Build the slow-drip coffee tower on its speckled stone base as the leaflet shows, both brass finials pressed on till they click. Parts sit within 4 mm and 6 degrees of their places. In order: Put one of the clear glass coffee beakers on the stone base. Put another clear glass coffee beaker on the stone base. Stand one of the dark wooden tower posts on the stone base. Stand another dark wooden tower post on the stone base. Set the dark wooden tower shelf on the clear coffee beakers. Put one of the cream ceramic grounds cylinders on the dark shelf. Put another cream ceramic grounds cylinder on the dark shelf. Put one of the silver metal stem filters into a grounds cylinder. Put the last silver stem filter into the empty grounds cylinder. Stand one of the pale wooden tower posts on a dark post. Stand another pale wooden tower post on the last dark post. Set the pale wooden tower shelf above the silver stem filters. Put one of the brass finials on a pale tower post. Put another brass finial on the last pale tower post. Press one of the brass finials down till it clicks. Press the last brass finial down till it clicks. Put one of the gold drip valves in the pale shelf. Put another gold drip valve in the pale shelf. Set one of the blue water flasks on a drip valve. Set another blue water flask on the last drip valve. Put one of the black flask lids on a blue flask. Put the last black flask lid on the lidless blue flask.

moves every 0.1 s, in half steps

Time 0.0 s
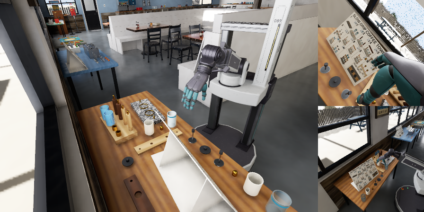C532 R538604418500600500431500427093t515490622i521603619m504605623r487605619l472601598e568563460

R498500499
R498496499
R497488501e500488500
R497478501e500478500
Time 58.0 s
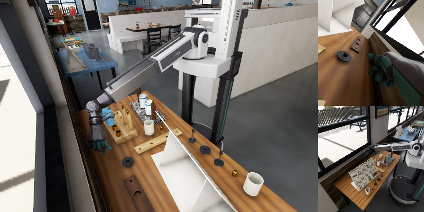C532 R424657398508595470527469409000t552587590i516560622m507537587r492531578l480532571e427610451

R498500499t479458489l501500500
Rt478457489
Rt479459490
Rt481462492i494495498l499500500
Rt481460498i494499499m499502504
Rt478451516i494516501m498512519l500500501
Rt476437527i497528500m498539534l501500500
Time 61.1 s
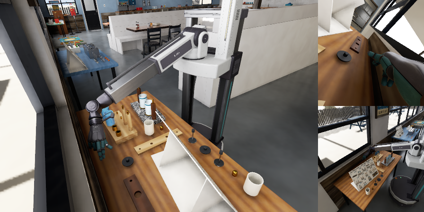C532 R423657398508595470527469409000t556590585i517602618m505606623r492532579l482533571e427610451

Rt466395534i498504499
Rt466396534i501505499
Rt466395534
R511498487t466396534i501499500
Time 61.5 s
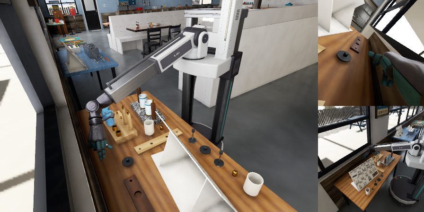C532 R424657397508595470527469409001t556590585i518606618m505606623r492532579l482533571e427610451

R528498469499502502500t466393534i500499500m501499500
R547498449500502504500t466394534
R560496436499502506500t466395534i500503499
R566496428497502505500t466395534
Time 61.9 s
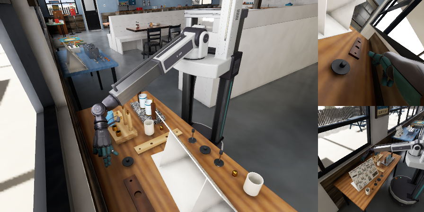C532 R434657386505595470527469409000t556590585i518605618m506606623r492532579l482533571e436609443

R566496428497502505500t466396534
R566496428497502505500t467394534i500501500
R568494429497502505500t467394534
R569494427497502507500t468396535
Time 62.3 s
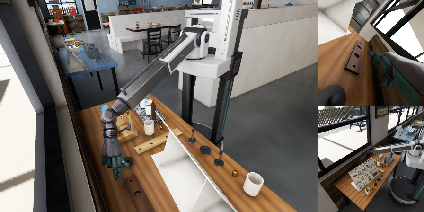C532 R448656370500595469527470409001t556590585i519606618m506606623r492532579l482533571e450608430

R566496428497502507500t468396534
R562496432497502505500t468397535i500501500
R557496439t468397535
R546496451498500504500t468397535i500497501
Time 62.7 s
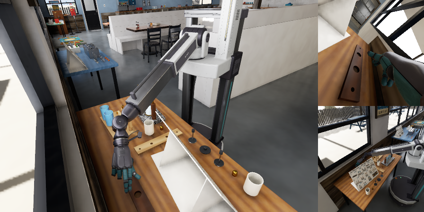C532 R461655355497595468527470408001t556590585i519607618m506606623r492532579l482533571e463607417

R533496465t464394533
R519498478497502501500t464394533
Rt464395534i500503499
Rt464395534i500503499
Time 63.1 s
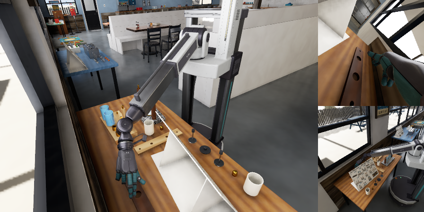C532 R465655351495594467526469409001t556590585i519605618m506605623r492532579l482533571e468607413

Rt465395534
Rt465393533i500498501
Rt465393533
Rt465395534
R497498501t465395534
Rt465395534
Rt466393533i501500500
Rt466394533
Rt467395534
Rt467395534i499500500
Rt473398535i499506497m500501500l499500500
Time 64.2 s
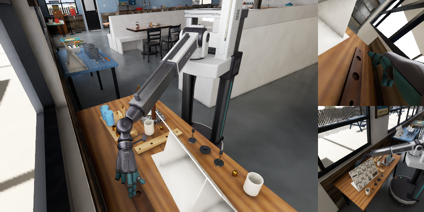C532 R464655351495594467526469409000t556590585i520605618m506605623r492532579l482533571e468607413

Rt499424535i500516492m500509498r499503507l499500501
Rt513445527i501521488m499525491r495527533l494507515
Rt525470510i501523484m499531486r492575536l487536531
Rt518495493i501521481m499529482r492599508l479568521
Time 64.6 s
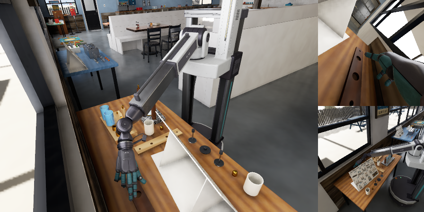C532 R464655351495594467526469409038t566578592i520629604m505633612r485579618l468550596e468607413

Rt498514484i504514486m499520484r496577487l485577496
Rt492520480i504505495m499512489l495554481
Rt486514489m500506493r500511491l500523483
Rt496505497i502500499r500507493l502505495
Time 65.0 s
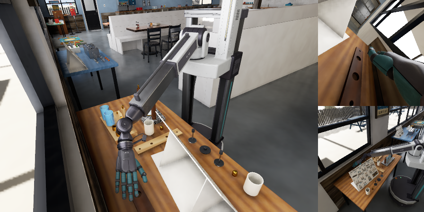C532 R464655351495594467526469409030t560598574i524638595m504649598r483636598l460618584e468607413

Rt498502501i501497503m500500499r500506494
Rt515483512i500492508m500493507r500495505l501498503
Rt517454530i499481517m501483515r502455523l502479515
Rt496426542i498472519m502472519r506411510l511443516
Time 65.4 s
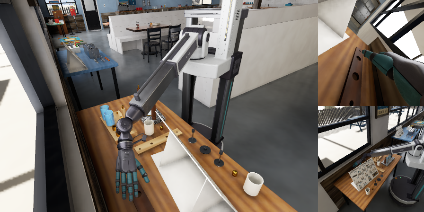C532 R464655351495594467526469409045t576571595i524625607m505638608r484614613l462606594e468607413

Rt452414536i499480513m502471516r508406478l517425494
Rt441433519m501478510l517438473
Rt456461503i500494503m500483505l515470470
Rt483486499i500494503r501495492l508493485
